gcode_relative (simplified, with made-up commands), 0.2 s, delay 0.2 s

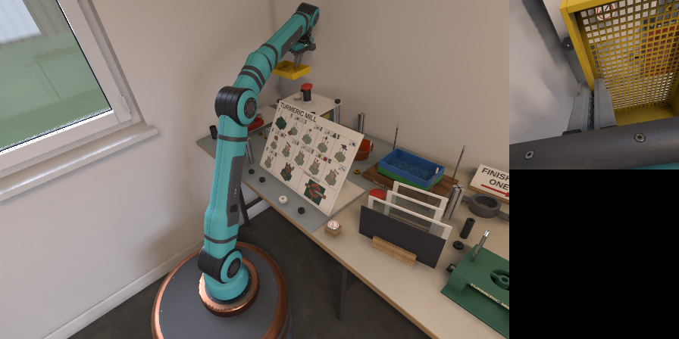R 788 400 315, -3 34 -94, -100 -8 0, 3. Base. Camera -32 -697 754, 33 73 -60, 85 -51 -15

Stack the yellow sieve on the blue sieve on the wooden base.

G91 G1 X3.1 Y-54.3 Z2.0 A0.0 B0.0 C0.0 S3.5
